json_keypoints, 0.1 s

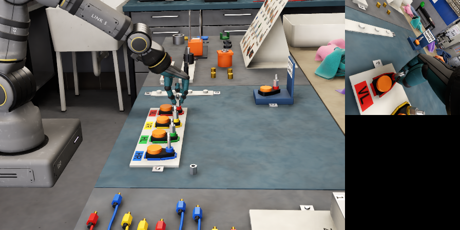R 476 133 45, -1 -1 -100, 89 45 -1, 2, tips 13 30 104, 13 51 105, 5 38 52. Base. Camera 574 -1055 469, -9 93 -37, 100 8 -4
{"arm": {"points": [476.8, 133.5, 165.3, 466.2, 128.0, 45.4, 485.6, 137.7, 45.3], "thumb": [13.2, 30.0, 103.8], "index": [13.0, 50.8, 104.8], "middle": [5.3, 37.7, 52.4]}, "base": [0.0, 0.0, 0.000]}

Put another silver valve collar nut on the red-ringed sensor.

{"arm": {"points": [475.3, 133.6, 163.3, 465.3, 131.4, 43.3, 485.4, 135.6, 43.3], "thumb": [14.8, 45.4, 98.1], "index": [15.9, 36.6, 99.5], "middle": [5.3, 37.2, 53.1]}, "base": [-0.2, -0.2, 0.000]}
